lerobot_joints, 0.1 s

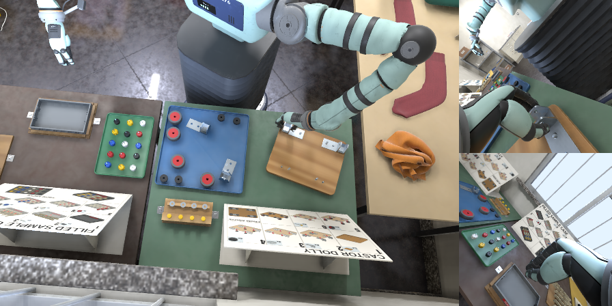R joints 47 103 -42 123 105 -36 13, 469 -299 219, 14 10 -98, 81 57 17, 0, tips 12 34 104, 18 42 105, 4 41 105. L joints 43 118 -94 132 161 -28 -116, 201 362 42, 0 0 -100, -18 98 0, 23, tips 13 -20 104, 18 -56 105, 3 -56 105. Torso joints 208. Base. Camera 731 373 1065, -31 -12 -94, -52 85 6
{"right_j1.pos": 46.6, "right_j2.pos": 103.5, "right_j3.pos": -41.6, "right_j4.pos": 123.5, "right_j5.pos": 104.7, "right_j6.pos": -35.6, "right_j7.pos": 13.1, "right_grip.pos": 0, "right_thumb_x.pos": 12.5, "right_thumb_y.pos": 33.8, "right_thumb_z.pos": 104.4, "right_index_x.pos": 17.8, "right_index_y.pos": 41.8, "right_index_z.pos": 105.4, "right_middle_x.pos": 3.5, "right_middle_y.pos": 41.0, "right_middle_z.pos": 104.9, "left_j1.pos": 42.9, "left_j2.pos": 117.7, "left_j3.pos": -94.2, "left_j4.pos": 132.4, "left_j5.pos": 161.3, "left_j6.pos": -27.7, "left_j7.pos": -116.1, "left_grip.pos": 29, "left_thumb_x.pos": 12.7, "left_thumb_y.pos": -20.5, "left_thumb_z.pos": 104.2, "left_index_x.pos": 17.9, "left_index_y.pos": -56.3, "left_index_z.pos": 104.9, "left_middle_x.pos": 3.3, "left_middle_y.pos": -56.4, "left_middle_z.pos": 105.3, "t1.pos": 208.4, "forward.pos": 0.0, "left.pos": 0.0, "turn_left.pos": 0.0}

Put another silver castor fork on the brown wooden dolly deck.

{"right_j1.pos": 46.6, "right_j2.pos": 103.5, "right_j3.pos": -41.6, "right_j4.pos": 123.5, "right_j5.pos": 104.7, "right_j6.pos": -35.6, "right_j7.pos": 13.1, "right_grip.pos": 0, "right_thumb_x.pos": 12.8, "right_thumb_y.pos": 37.7, "right_thumb_z.pos": 103.2, "right_index_x.pos": 17.5, "right_index_y.pos": 39.2, "right_index_z.pos": 104.8, "right_middle_x.pos": 3.6, "right_middle_y.pos": 40.4, "right_middle_z.pos": 104.6, "left_j1.pos": 42.9, "left_j2.pos": 117.8, "left_j3.pos": -94.1, "left_j4.pos": 132.4, "left_j5.pos": 161.2, "left_j6.pos": -27.7, "left_j7.pos": -116.0, "left_grip.pos": 36, "left_thumb_x.pos": 12.6, "left_thumb_y.pos": -17.3, "left_thumb_z.pos": 104.3, "left_index_x.pos": 17.8, "left_index_y.pos": -59.2, "left_index_z.pos": 104.9, "left_middle_x.pos": 3.0, "left_middle_y.pos": -59.6, "left_middle_z.pos": 105.4, "t1.pos": 208.4, "forward.pos": 0.0, "left.pos": 0.0, "turn_left.pos": 0.0}
